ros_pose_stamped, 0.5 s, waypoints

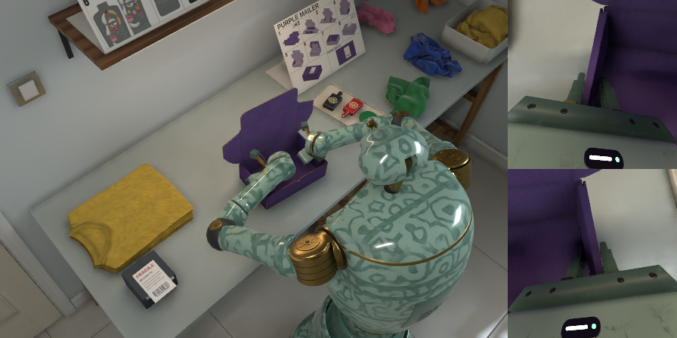R 529 -128 24, 41 -25 -88, 1 -96 28, 28. L 522 133 26, 41 27 -87, 1 -96 -29, 28. Base. Camera -279 664 1422, 50 -34 -80, -56 -83 0
right_pose: {position: {x: 0.5288, y: -0.1279, z: 0.0245}, orientation: {x: 0.968, y: 0.035, z: 0.207, w: 0.137}}
right_gripper: {position: 0.0281}
left_pose: {position: {x: 0.5219, y: 0.1333, z: 0.0260}, orientation: {x: -0.967, y: 0.024, z: -0.211, w: 0.143}}
left_gripper: {position: 0.0283}
base: {forward: 0.0000, left: 0.0000, turn_left: 0.000}

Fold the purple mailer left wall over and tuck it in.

right_pose: {position: {x: 0.5312, y: -0.1386, z: 0.0120}, orientation: {x: 0.965, y: 0.035, z: 0.204, w: 0.160}}
right_gripper: {position: 0.0248}
left_pose: {position: {x: 0.5235, y: 0.1450, z: 0.0157}, orientation: {x: -0.953, y: 0.038, z: -0.202, w: 0.222}}
left_gripper: {position: 0.0250}
